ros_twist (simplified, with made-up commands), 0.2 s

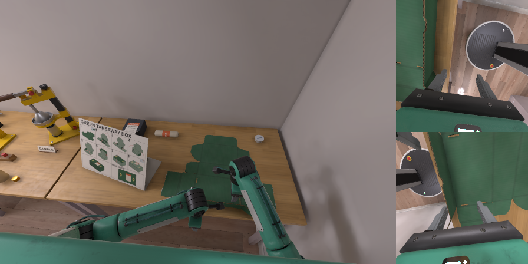R 446 -133 1001, 0 -1 -100, 100 -4 0, 72. L 333 29 948, 0 1 -100, -100 3 0, 72. Base. Camera 133 6 1733, 67 5 -74, 7 -100 0

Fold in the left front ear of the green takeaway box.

right_twist: {linear: {x: -0.130, y: 0.002, z: -0.087}, angular: {x: 0.00, y: 0.00, z: 0.00}}
right_gripper: {position: 0.072}
left_twist: {linear: {x: -0.020, y: 0.009, z: -0.005}, angular: {x: 0.00, y: 0.00, z: 0.00}}
left_gripper: {position: 0.072}
cmd_vel: {linear: {x: 0.000, y: 0.000}, angular: {z: 0.00}}
